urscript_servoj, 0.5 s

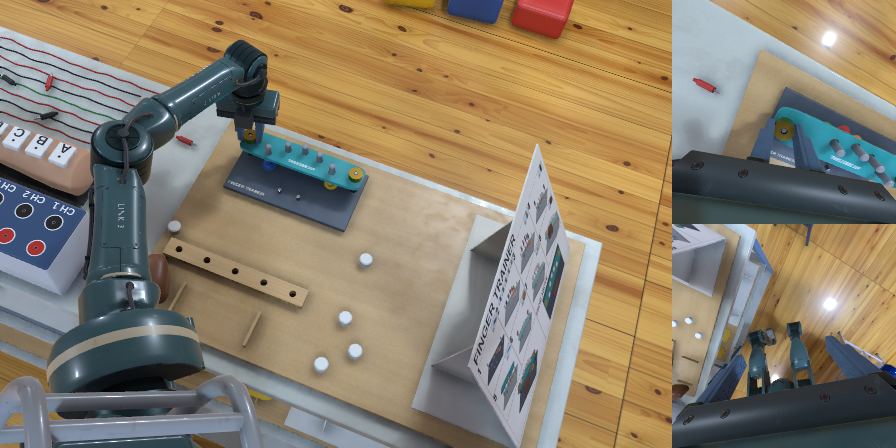R joints 118 37 -88 117 -61 96 -98, 335 -109 328, 0 0 -100, 0 -100 0, 110. L joints 63 84 -76 51 -84 77 -151, 327 721 83, 0 1 -100, 89 -45 0, 25. Torso joints 355. Base. Camera 150 -115 1217, 21 45 -87, 95 -31 7
servoj([2.0648, 0.6513, -1.5344, 2.0489, -1.0635, 1.6799, -1.7063]) # right
rq_move(0) # right
servoj([1.0944, 1.4742, -1.3317, 0.8880, -1.4632, 1.3513, -2.6392]) # left
rq_move(196) # left
set_torso([0.355])
set_base([0.000, 0.000, 0.0000])

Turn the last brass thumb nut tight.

servoj([1.0958, 1.4647, -1.3258, 0.8753, -1.4743, 1.3662, -2.7341]) # left
rq_move(173) # left
set_base([0.000, 0.000, 0.0002])
